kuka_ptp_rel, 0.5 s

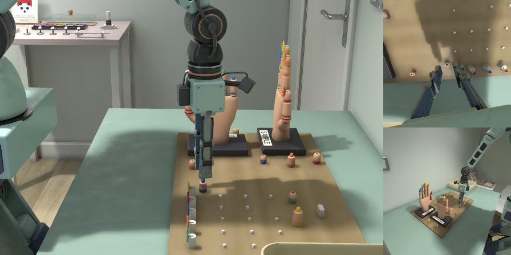R joints -11 29 5 124 -5 27 5, 407 103 71, 0 0 -100, 24 -97 0, 30. Torso joints 354. Base. Camera 456 -952 546, -6 93 -35, 100 7 0

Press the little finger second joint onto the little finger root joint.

PTP_REL {A1 -0.66, A2 4.56, A3 -0.80, A4 -0.18, A5 -0.63, A6 -4.39, A7 0.53}
